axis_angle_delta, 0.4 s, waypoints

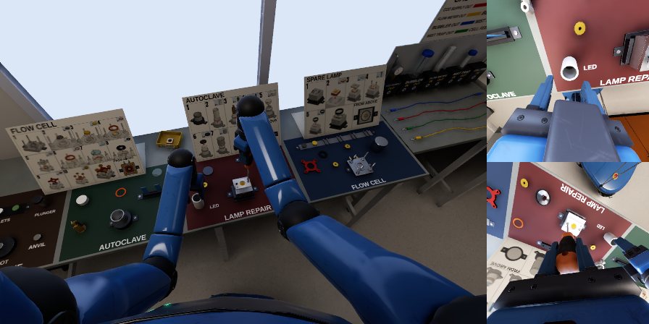R 583 14 247, 0 0 -100, -81 59 0, 32. L 497 214 112, 0 1 -100, -4 -100 -1, 56. Base. Camera 103 4 910, 57 3 -82, 6 -100 0

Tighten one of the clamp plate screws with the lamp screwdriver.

right position: -0.2 0.1 0.0; rotation: 0.01 0.00 1.00 54.2; gripper: 0.0
left position: 0.0 0.0 0.0
base: 0.0 0.0 0.0
